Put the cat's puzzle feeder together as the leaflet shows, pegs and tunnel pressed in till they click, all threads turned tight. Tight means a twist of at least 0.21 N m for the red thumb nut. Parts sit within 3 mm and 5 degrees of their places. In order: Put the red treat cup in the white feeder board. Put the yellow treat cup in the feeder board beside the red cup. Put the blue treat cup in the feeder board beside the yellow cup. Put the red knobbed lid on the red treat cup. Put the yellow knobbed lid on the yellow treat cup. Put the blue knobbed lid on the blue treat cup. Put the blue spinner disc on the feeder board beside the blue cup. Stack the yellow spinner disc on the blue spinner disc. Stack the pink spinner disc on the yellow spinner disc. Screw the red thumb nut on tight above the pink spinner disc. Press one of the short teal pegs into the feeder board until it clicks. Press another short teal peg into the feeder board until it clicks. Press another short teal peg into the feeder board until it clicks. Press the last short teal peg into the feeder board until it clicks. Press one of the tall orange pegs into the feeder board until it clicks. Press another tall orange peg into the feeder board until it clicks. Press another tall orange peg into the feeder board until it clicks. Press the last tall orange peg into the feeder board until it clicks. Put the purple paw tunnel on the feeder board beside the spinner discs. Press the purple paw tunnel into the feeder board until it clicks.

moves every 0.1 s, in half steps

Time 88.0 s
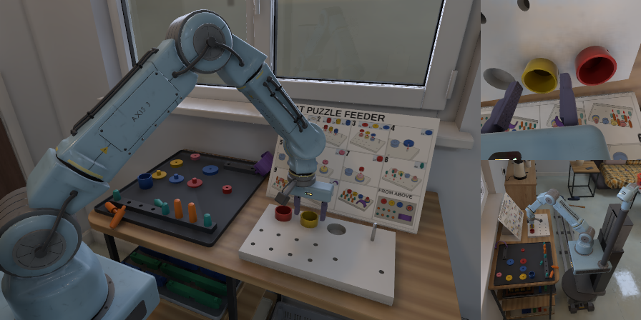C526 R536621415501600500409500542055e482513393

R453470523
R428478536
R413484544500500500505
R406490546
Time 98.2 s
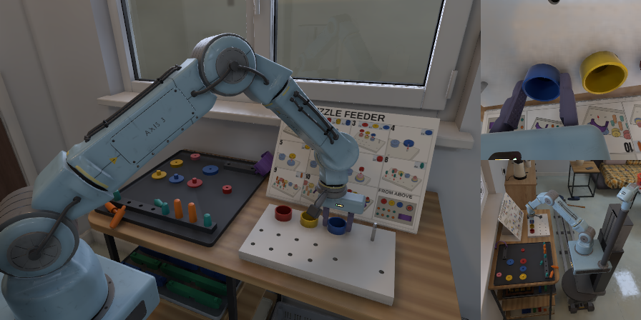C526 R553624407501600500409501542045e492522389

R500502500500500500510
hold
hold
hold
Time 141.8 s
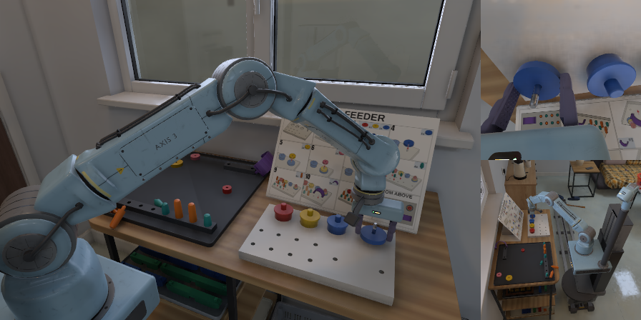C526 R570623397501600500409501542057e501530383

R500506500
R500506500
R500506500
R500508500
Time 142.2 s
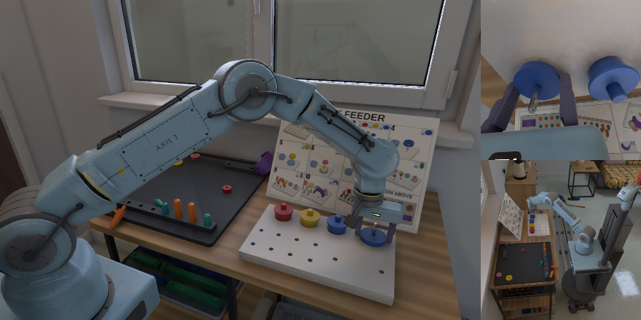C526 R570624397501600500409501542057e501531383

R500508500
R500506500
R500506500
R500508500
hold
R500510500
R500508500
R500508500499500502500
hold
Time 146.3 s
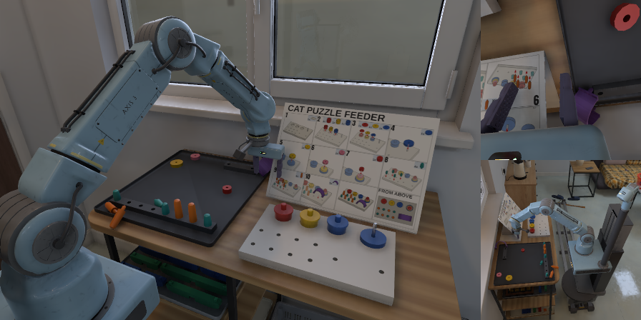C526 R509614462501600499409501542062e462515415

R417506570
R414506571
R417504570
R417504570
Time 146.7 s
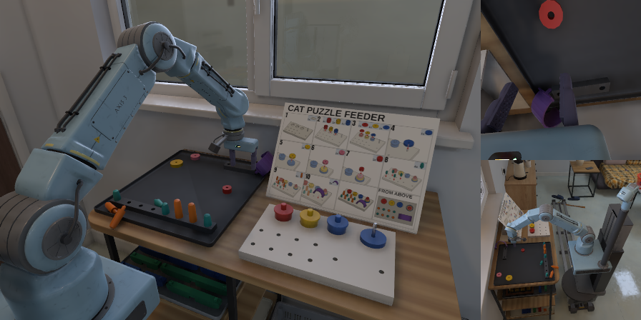C526 R493615475501600499409501542062e450517424

R416506568
R414508565
R413506563
R411506562
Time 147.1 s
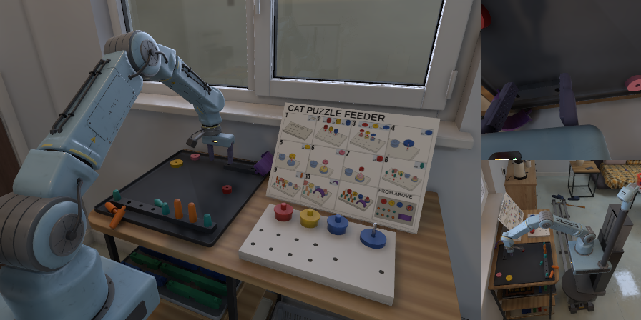C526 R471616492501600499409501542062e439522431

R409506561
R408508557
R407510556
R407510555
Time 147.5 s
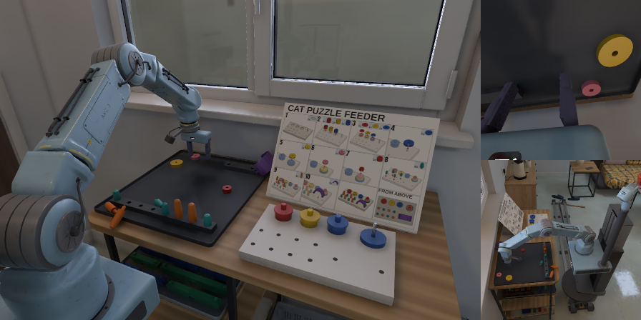C526 R453618503501600499409501542062e428528436

R406510552
R409510549
R415510544
R442518532
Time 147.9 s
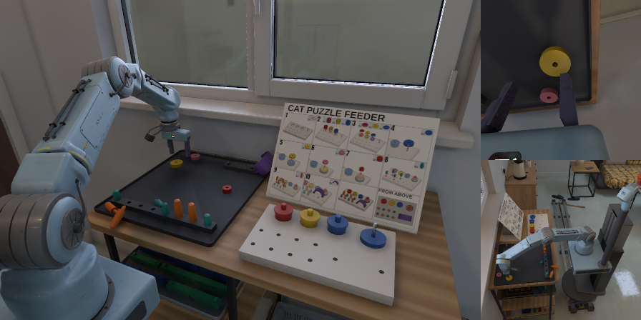C526 R431620515501600499409501542062e417536441

R470524516
R492516506
hold
R500502500
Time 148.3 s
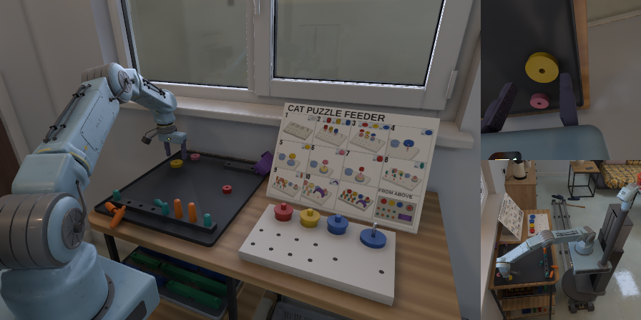C526 R429623516501600500409501542062e415540443

hold
hold
hold
R500512500
R498526499
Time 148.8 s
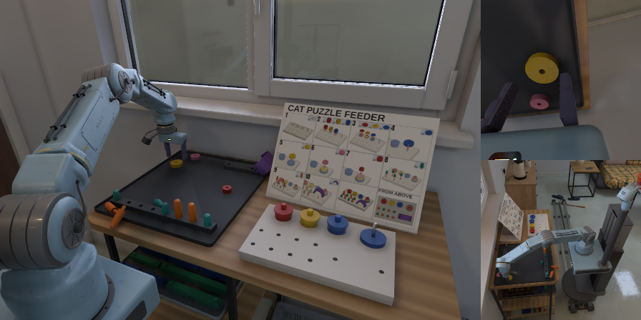C526 R429624516501600500409501542062e416541443

R498532499
R500528500503500499500
R505518497
R508510496
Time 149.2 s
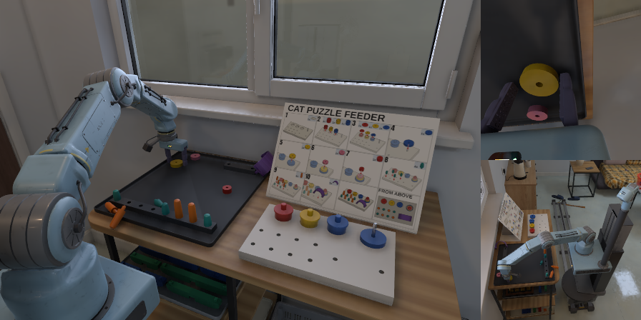C526 R429630516501600500409501542062e415543444

hold
hold
R501500498500500500460
R501500498500500500460
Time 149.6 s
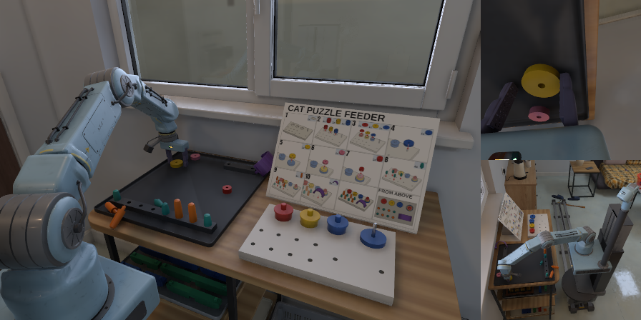C526 R430630516501600501409501542060e416543444

R500500500500500500460
R499502502500500500460
R500502500500500500490
R500502500500500500490
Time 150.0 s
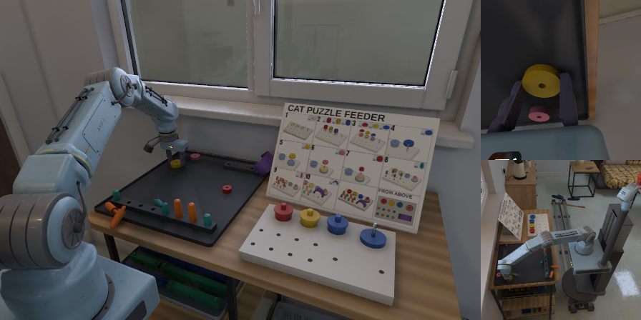C526 R430630516501600501409501542047e416543444

R500502500500500500490
hold
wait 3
R503486499
R508474494
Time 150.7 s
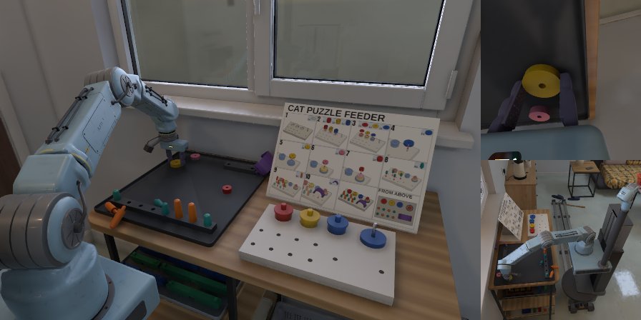C526 R430629516501600501409501542047e416542444

R529472476
R552480456e519450479
R571482441e529444474
R577482434
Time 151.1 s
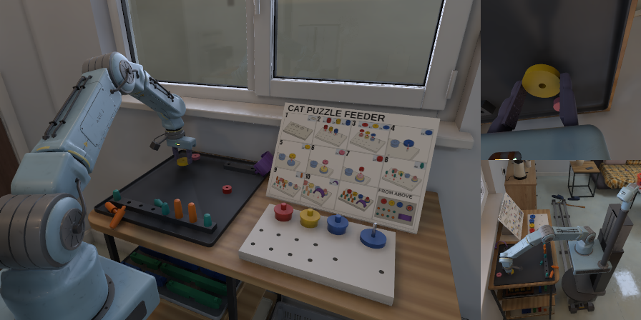C526 R440624507501600501409501542047e420532439

R580482433
R580482433
R577484434
R577486434
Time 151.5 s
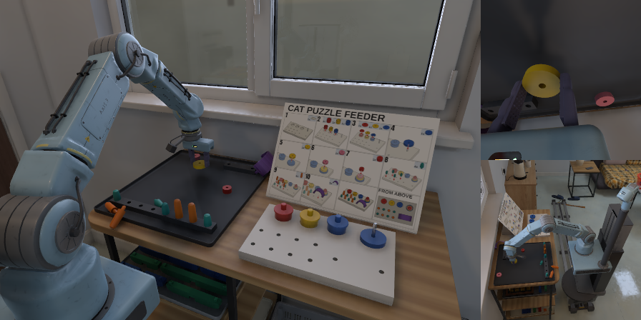C526 R458621492501600501409501542047e430521432

R581486431
R581486431
R580486433
R579488435
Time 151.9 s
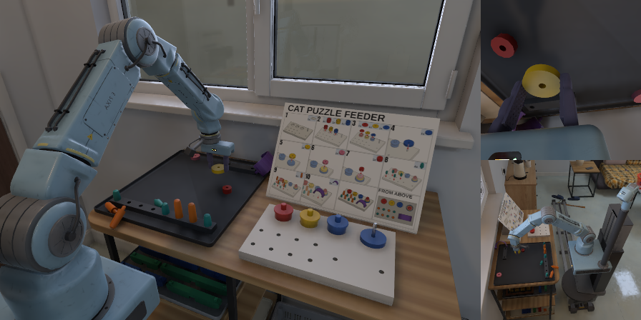C526 R476618477501600501409501542047e441514424

R582488432
R580488433
R578488432
R580488433
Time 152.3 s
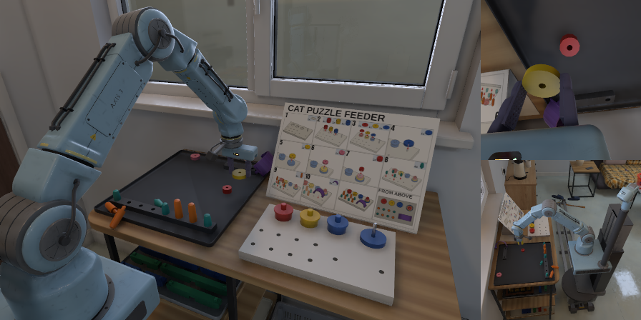C526 R494615462501600501409501542047e452510416

R580490433
R580490433
R580488433e541498469
R582488432
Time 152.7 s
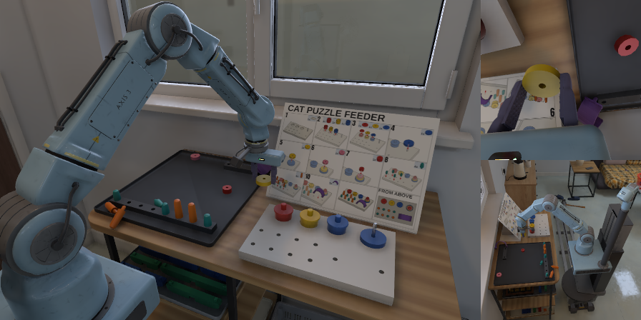C526 R512613447501600500409501542047e463509408

R580490433
R581490431
R580490433
R582492432
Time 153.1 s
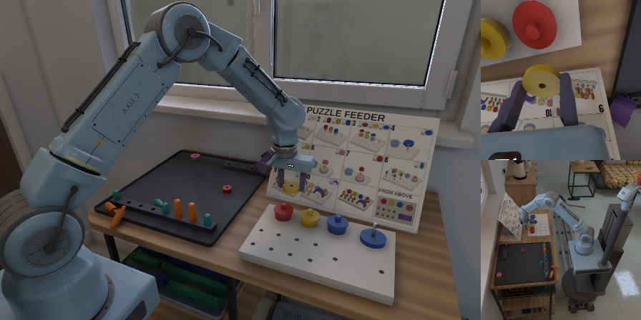C526 R527611434501600500409501542047e473510400

R582492432
R582494432
R580494433
R580494433
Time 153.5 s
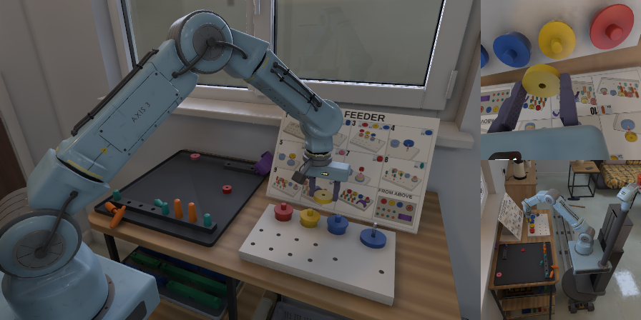C526 R545609418501600500409501542047e484513392

R581494431
R580494433
R575496436
R566500443
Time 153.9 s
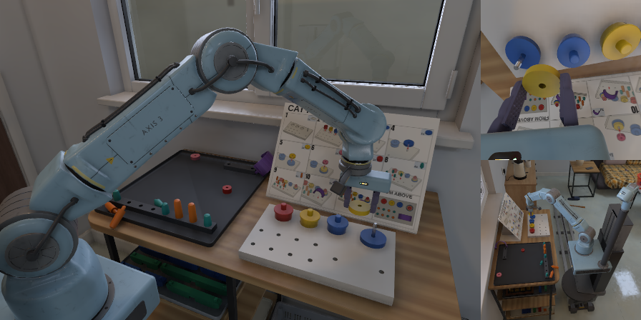C526 R565608402501600500409501542047e494520383

R543512463
R522522484
R508516496
R501504498
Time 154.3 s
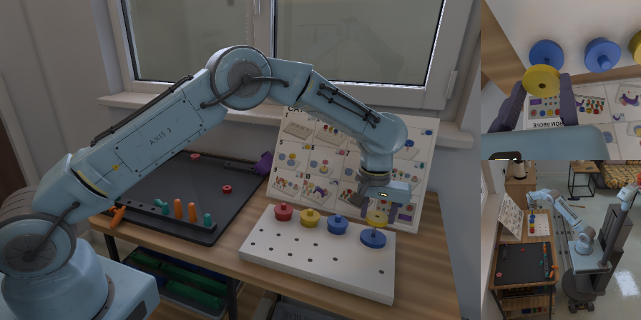C526 R571611397501600500409501542047e499525381

hold
hold
hold
R500504500
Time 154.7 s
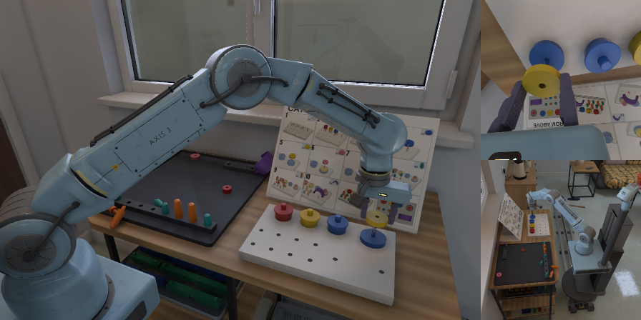C526 R571611397501600500409501542047e499525381

R500508500
R500510500
R501510498
R501512498
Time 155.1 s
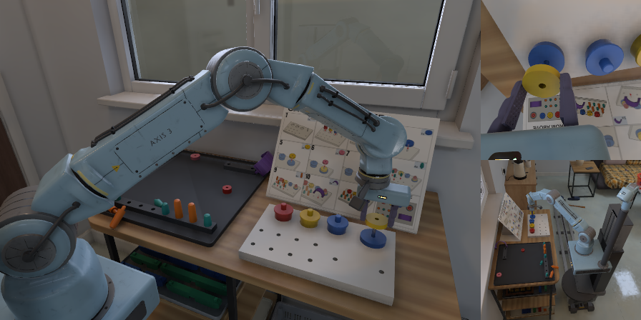C526 R571612397501600500409501542047e499526381

R500514500
R500500500500500500500
hold
hold
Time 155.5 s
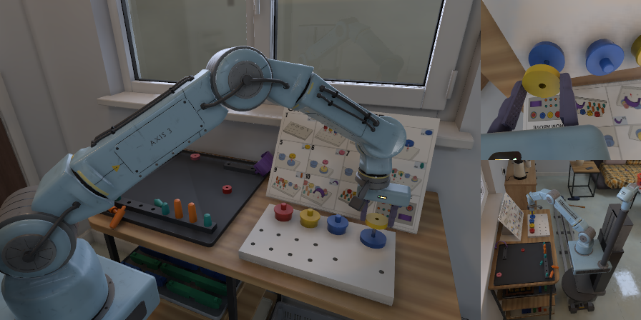C526 R571612397502600500409502542047e499526381

hold
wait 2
R500500500499500502500
R500504500
R500506500
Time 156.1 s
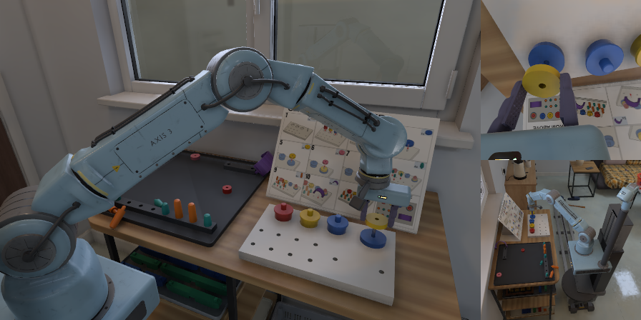C526 R571612397501600500409501542047e499526381

R500508500
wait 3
R500506500
hold
R501506498
hold
R499508497
R496506499
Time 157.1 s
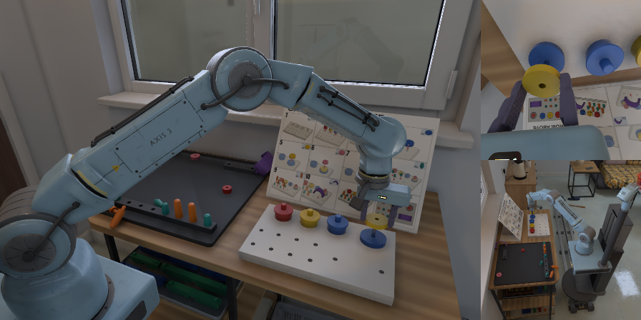C526 R571612397501600500409501542047e499526381

R498506499
R499504502
R500502500
R500504500
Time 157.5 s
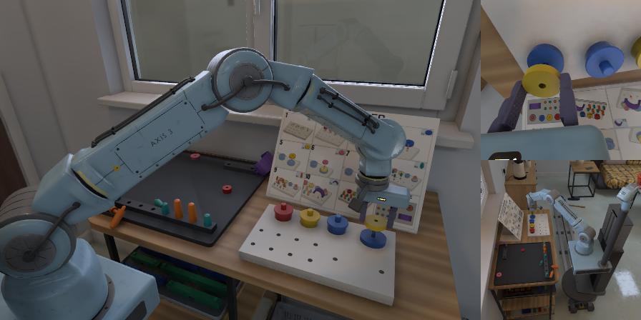C526 R571614396501600500409501542047e499526381

R500506500
R500506500
R500506500
R500506500
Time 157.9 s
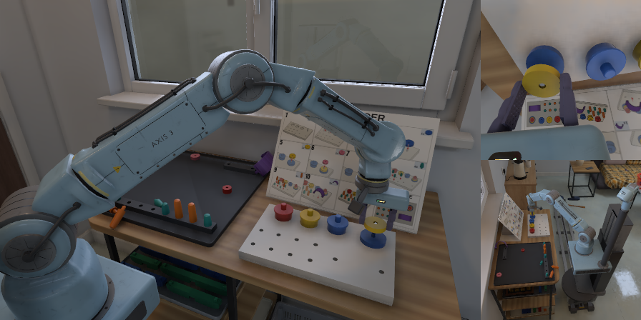C526 R571615396501600500409501542047e500527381

R500506500
R500506500
R502506501
R500508500
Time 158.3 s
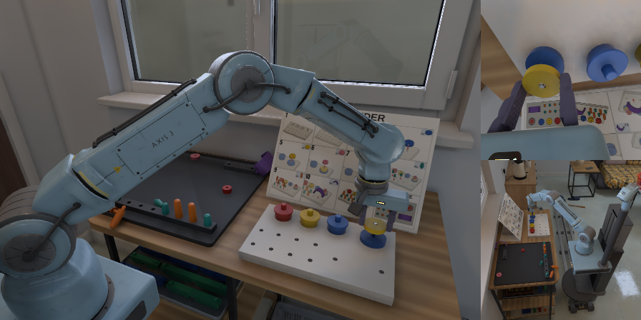C526 R571616397501600499409501542047e500528381

R500508500
R500510500
hold
R500508500500500500500
hold
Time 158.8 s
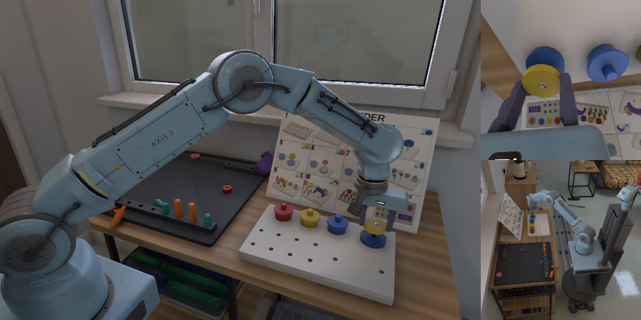C526 R571616397502600499409502542047e500527381

R500506500498500499500
hold
R500500500502500501500
hold
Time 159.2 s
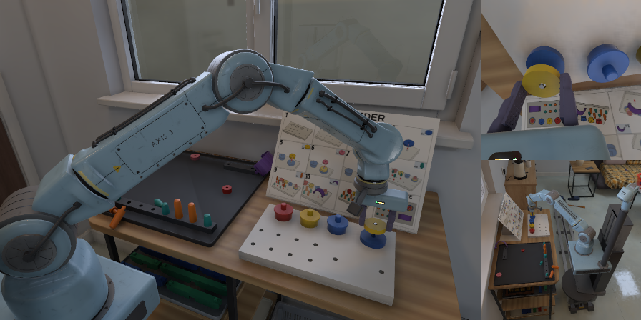C526 R571616396502600499409502542047e499527381

hold
hold
hold
R500490500
R500478500
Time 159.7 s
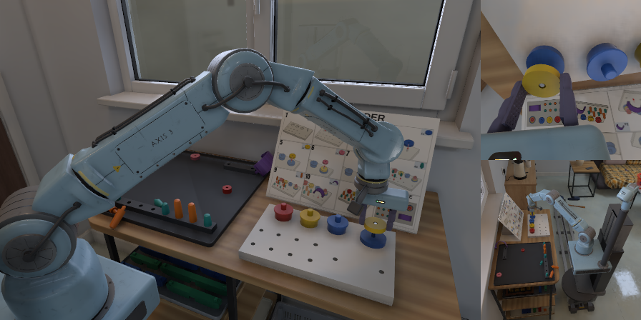C526 R571614396502600499409502542047e499527381

R500472500
R500476500
R502484501
hold
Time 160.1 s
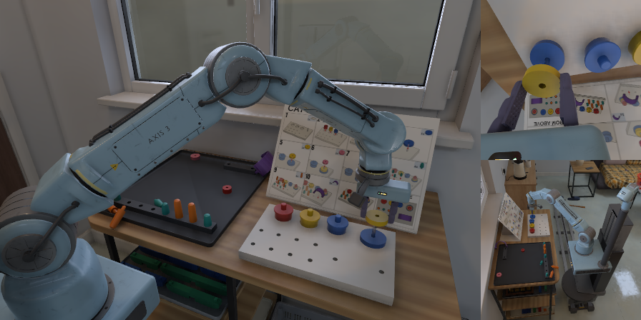C526 R571610397502600499409502542047e498524381

hold
hold
R498502499
R498508499499500502500
R501510498
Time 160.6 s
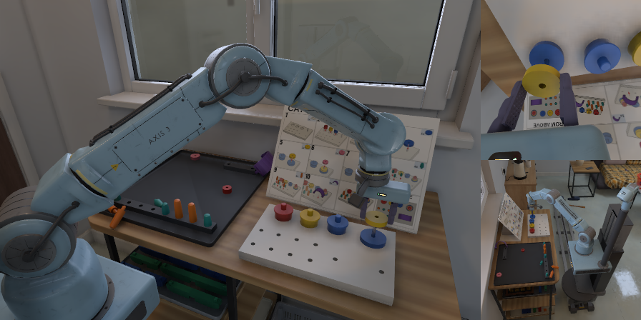C526 R571611396502600499409502542047e498525381

R501512498
R500512500502500501500
R500512500
R501512498
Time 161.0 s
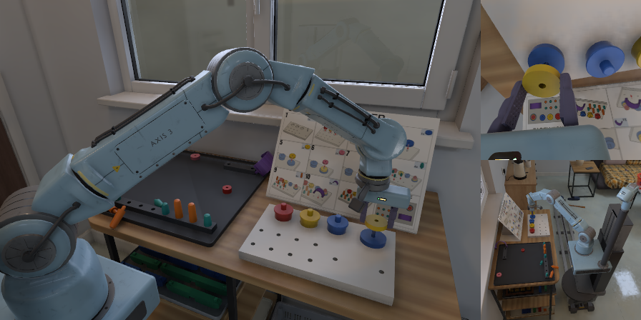C526 R571614396501600500409501542047e499526380

R500512500
R500510500
R500510500
R500510500
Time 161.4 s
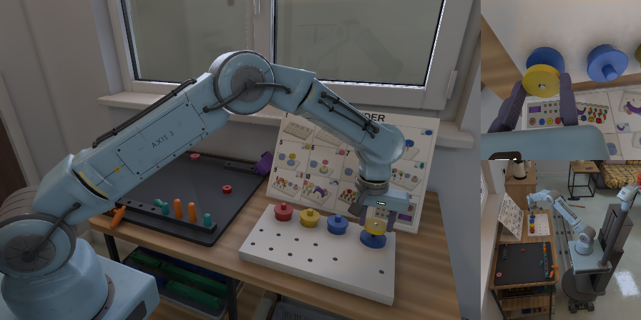C526 R571616396501600500409501542047e500527381

R500512500
R500512500
R500510500
R500510500
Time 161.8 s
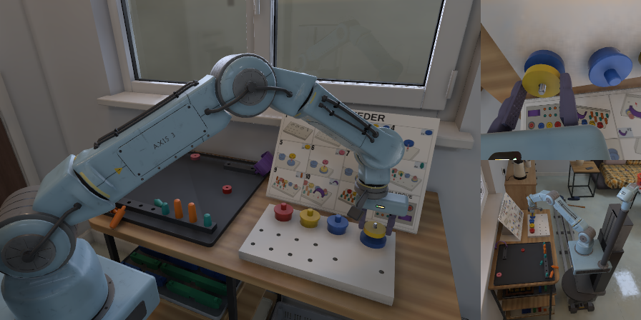C526 R571618396501600500409501542047e500529381

R500512500
R500512500
R500512500
R500510500
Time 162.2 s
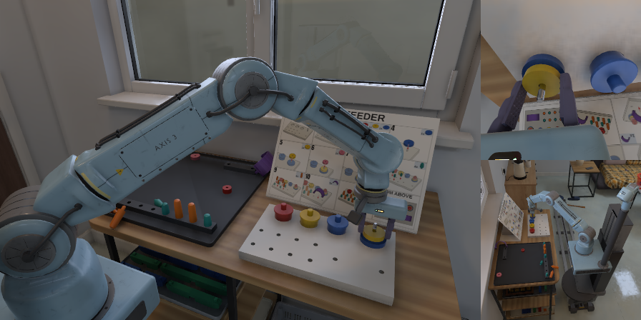C526 R571621396501600500409501542047e501530381

R500510500
hold
hold
R500502500500500500510
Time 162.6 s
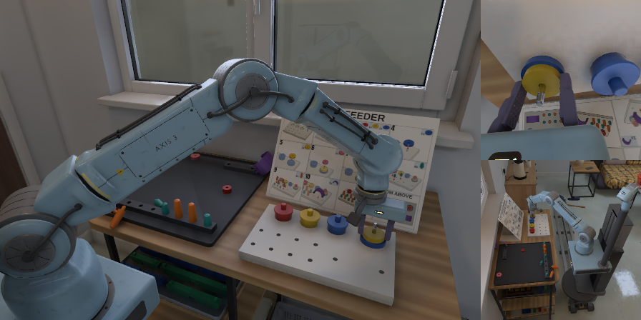C526 R571622396501600500409501542047e501530381

hold
hold
hold
hold
R498498499
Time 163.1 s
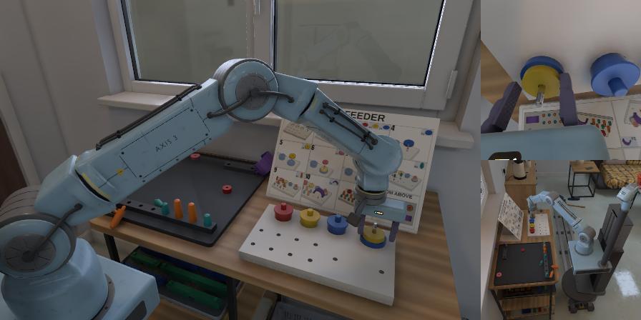C526 R571622396501600500409501542057e501530381

R497492501
R497478503
R496466505
R488454513
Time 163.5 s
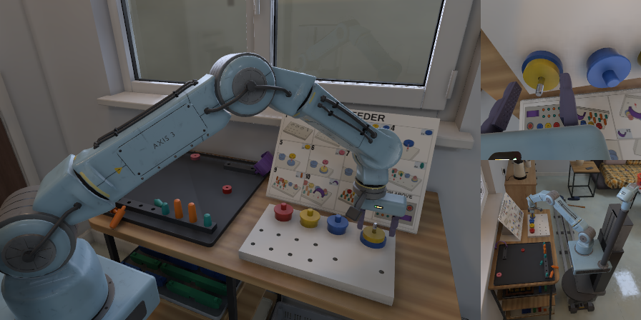C526 R570618397501600500409501542057e500528381

R472448529
R452462552503500499500
R436486570505500497495
R429498578505500497500
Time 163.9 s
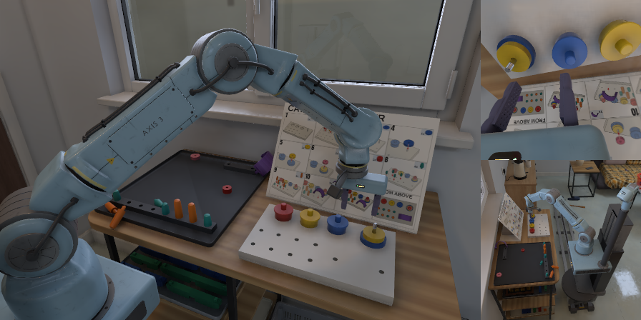C526 R560610407502600502409501542054e492518385

R427496580504500499500
R424498581504500499500
R427498580505500497500
R427498580505500497500
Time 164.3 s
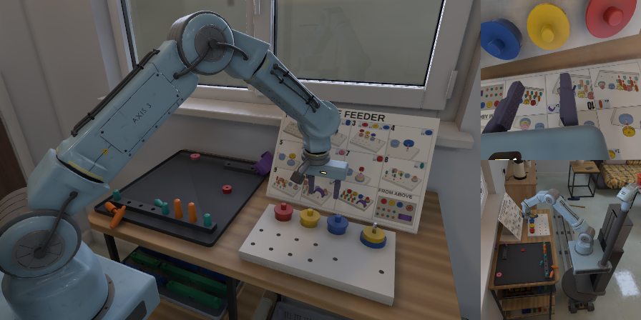C526 R544610425504600506409501542052e482512393

R427498580504500499500
R427498580504498499500
R427500578505500497500
R427500580505500497500
